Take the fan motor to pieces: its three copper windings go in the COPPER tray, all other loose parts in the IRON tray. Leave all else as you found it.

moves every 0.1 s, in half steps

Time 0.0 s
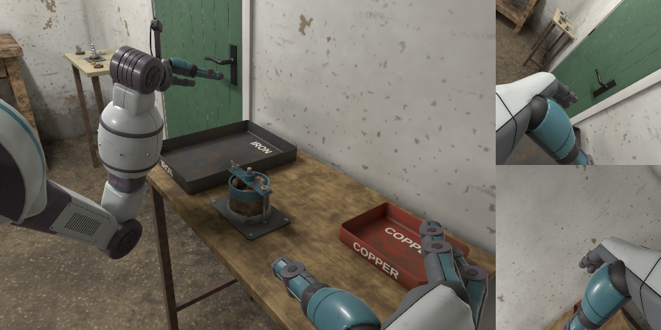C528 R526560318496520598598481508119t521486652i530630654m506630655e468653211 L471567501580528553559476423119t521513652i530370654m506370654e412656449

hold
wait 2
R500502500e490498500 L500502500e494500491
Re484496501 Le489498486
Re480494501 Le487498482
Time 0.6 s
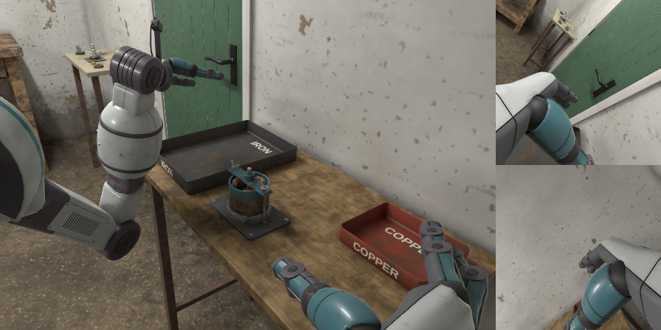C528 R526560318496520598598481508119t521486652i530630654m506630655e466653211 L471567501580528553559476423119t521513652i530370654m506370654e411656448

Re478492502 Le487498480
Re474490500 Le486496476
Re470488501 Le484494474
R500502500e468488501 Le481494471
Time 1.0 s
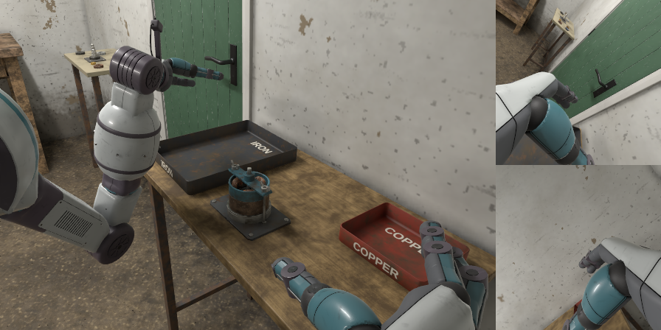C528 R526560318496519598598481508119t521486652i530630654m506630655e461651211 L471567501580528553559476423119t521513652i530370654m506370654e409655443

Re465486500 Le479492469
Re462482500 Le476490465
R500502500e460480501 Le475488462
Re458478501 L498502500e473488460
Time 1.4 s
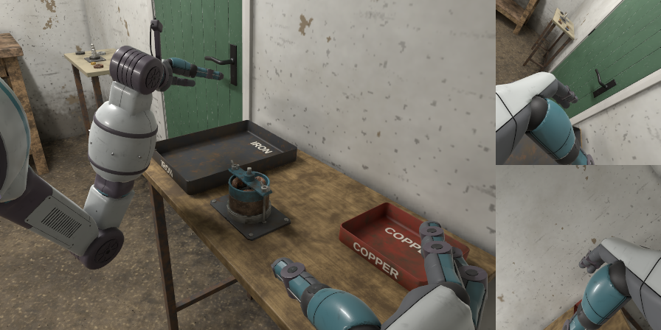C528 R526561318496520598598481508119t521486652i530630654m506630655e454647211 L471567501580528553559476423119t521513652i530370654m506370654e404653437

Re458476501 Le473486460
R500502500e458474501 Le473484460
Re458474501 Le475482460
Re460472501 Le475480460
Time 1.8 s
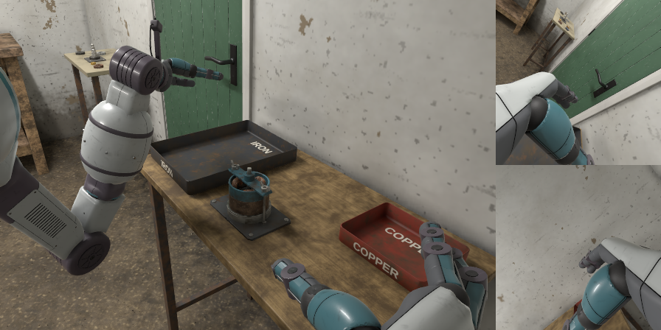C528 R526561318496519598598481508119t521486652i530630654m506630655e445642211 L471567501580528553559476423119t521513652i530370654m506370654e399650428

Re460470501 Le475480460
R500502500e459470499 Le475478460
Re461468498 Le475476460
Re462468500 L498500500e475474460
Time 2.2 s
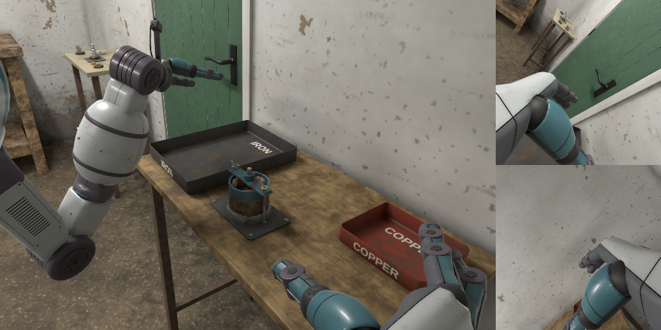C528 R526561318496519598598481508119t521486652i530630654m506630655e437636211 L471567501580528553559476423119t521513652i530370654m506370654e393646420

Re462466500 Le475474458
R500502500e462464500 Le475472458
Re463462498 Le475470458
Re464460500 Le477468459
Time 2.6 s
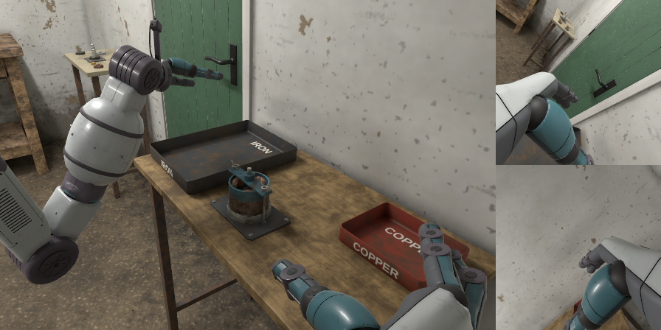C528 R526561318496519598598481508119t521486652i530630654m506630655e429629211 L471567501580528553559476423119t521513652i530370654m506370654e388640411

Re465460500 Le477466459
Re465458500 L500500500e477464459
Re467456499 Le477462459
Re467456499 Le477460461
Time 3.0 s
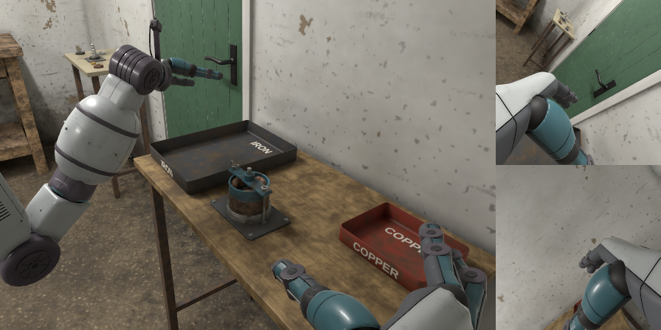C528 R526561318496519598598481508119t521486652i530630654m506630655e422620211 L471567501580528553559476423119t521513652i530370654m506370654e383633403

R498500500e470456501 L500500498e477460461
Re476462500 Le483466468
Re482470501 L498500500e488472476
Re486476500 Le491478481
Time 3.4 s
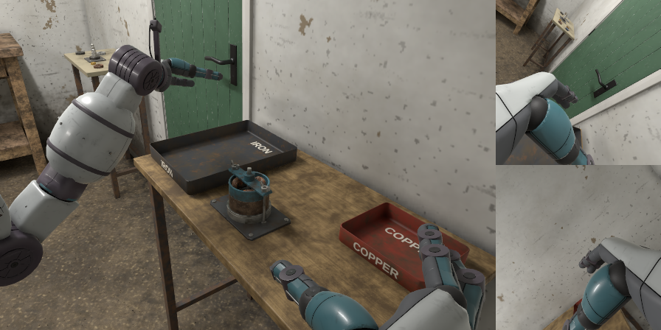C528 R526561318496519598598481508119t521486652i530630654m506630655e417613211 L471567501580528553559476423119t521513652i530370654m506370654e379626396

R500496500e492480501 L500496500500498500500e496482487
Re494484501 L500496500e498484488
R500498500 Le499490492
hold
